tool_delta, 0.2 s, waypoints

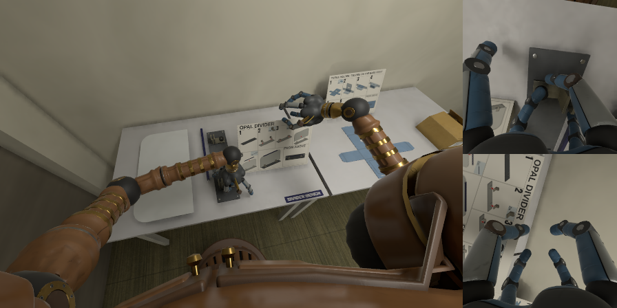R 270 570 623, -54 57 62, 27 -58 77, 65, tips 0 -42 179, 42 0 178, 0 42 179, -42 0 179. L 2 883 383, 1 100 -2, -46 -1 -89, 6, tips 0 29 182, 116 0 177, 1 3 162, -116 0 177. Base. Head -11 56. Camera 922, 0 84 55, 100 0 0

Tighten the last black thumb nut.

R500500500500500500501t500500500i500500500m500500500r500500500 L499500501500500500521t500513500i500500500m499490506r500500500 B500500500
